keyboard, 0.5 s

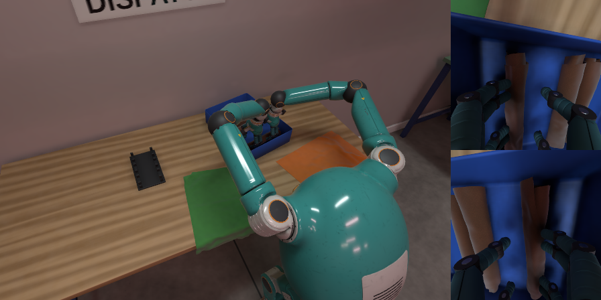R 208 929 1013, -12 98 17, 59 21 -78, 49, tips 0 -34 145, 12 32 146, -12 32 147. L 125 928 954, -12 98 17, -60 -21 77, 48, tips 0 33 146, 12 -32 146, -12 -32 147. Base. Camera 977, 1 72 69, 100 -1 0

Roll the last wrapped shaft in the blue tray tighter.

R> a6 r4 w8 i1 j1 x1 L> a6 r4 w8 i1 j1 x1
